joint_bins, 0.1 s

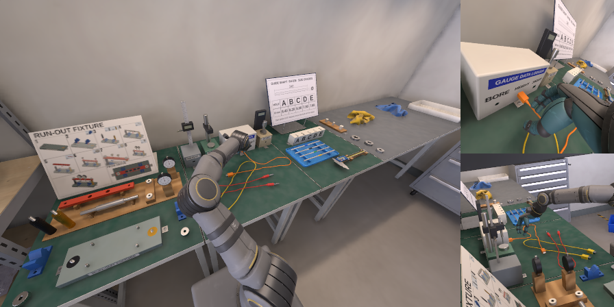R joints -34 56 -81 91 62 39 23, 587 -208 80, 35 9 -93, 33 -94 3, 25, tips 13 20 104, 20 58 106, 5 58 105. Torso joints 430. Base. Camera 18 123 594, 71 -33 -63, -42 -91 0

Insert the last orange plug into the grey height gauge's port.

130 114 135 135 135 128 96 78 128 128 128 128 128 128 128 128 128 128 128 128 128
